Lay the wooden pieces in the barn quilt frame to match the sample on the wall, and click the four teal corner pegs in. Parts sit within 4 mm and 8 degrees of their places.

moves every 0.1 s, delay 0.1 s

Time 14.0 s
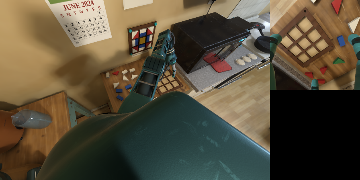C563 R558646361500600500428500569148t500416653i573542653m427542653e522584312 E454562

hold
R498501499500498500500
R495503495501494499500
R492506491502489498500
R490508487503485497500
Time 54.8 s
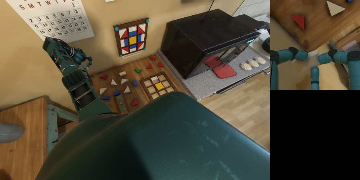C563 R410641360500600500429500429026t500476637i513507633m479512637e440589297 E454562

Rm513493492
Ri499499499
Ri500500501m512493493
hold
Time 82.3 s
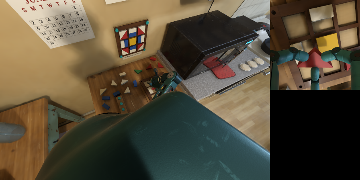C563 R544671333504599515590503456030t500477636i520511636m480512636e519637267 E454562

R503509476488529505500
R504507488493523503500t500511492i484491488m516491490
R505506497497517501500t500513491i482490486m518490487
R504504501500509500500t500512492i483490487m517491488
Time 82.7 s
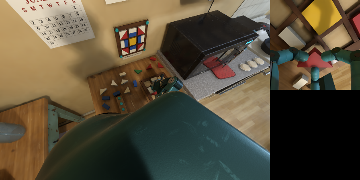C563 R546674324500600500567500426030t500477636i520511636m480512637e517639264 E454562

Rt500510494i486492490m514492491
hold
hold
R499505500499500500500
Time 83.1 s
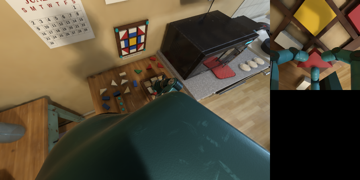C563 R547675324500600500563500422030t500477636i520511636m480512637e517640263 E454562

R499511499498500501500
R499512499
R500510499
R500508500
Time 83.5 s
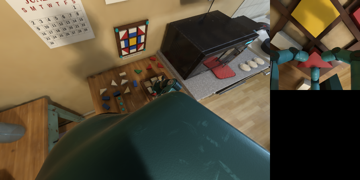C563 R546679323499600498563499422030t500477636i520511636m480512637e517640263 E454562

R500506500
R500505501
R501505502
hold
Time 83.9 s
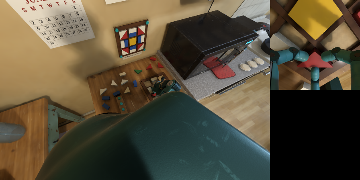C563 R547682324499600498563499422030t500477636i520511636m480512637e517640263 E454562

hold
Rt500510493i485492489m515492490
Rt500511492i484491488m516491489
Rt500508495i488493492m512493493
Rt500503499i496498498m504498498
Rt500499500i501500500m499500500
Rt500498500i501501500
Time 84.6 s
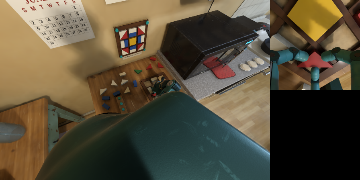C563 R547682324499600498563499422030t500476636i520511637m479512637e517640263 E454562

Rt500497500i502501500m498501500
Rt500497500i503502500m498501500
Rt500497500i503502500m496502500
Rm497502500
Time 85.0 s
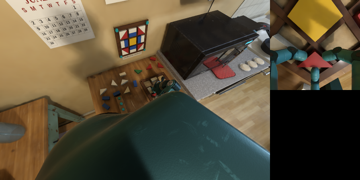C563 R547682324499600498563500422036t500473636i523513637m477513637e517640263 E454562

Ri502501500m498501500
hold
R499499500
R498493500
R494487499500499500500
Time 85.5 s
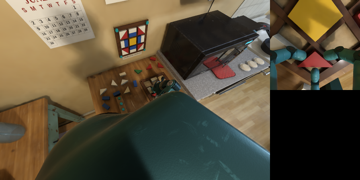C563 R546681324499600498563500422040t500472636i524514637m475514637e517640263 E454562

R483485499500497500500
R471487498500495500500
R458489498500492500500
R449491497500490500500
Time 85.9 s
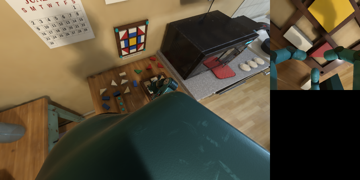C563 R535675324499600499568500427040t500472636i524514637m475514637e512642262 E454562

R442493497500488501500
R439495497500487501500
R439496497500485501500
R439497497501484501500
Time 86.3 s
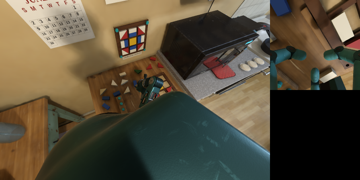C563 R511673322499600499581500441040t500472636i524514637m475514637e502644258 E454562

R439498497501484501500
R438499496500484501500
R438500497500484500500
R438501497500484500500
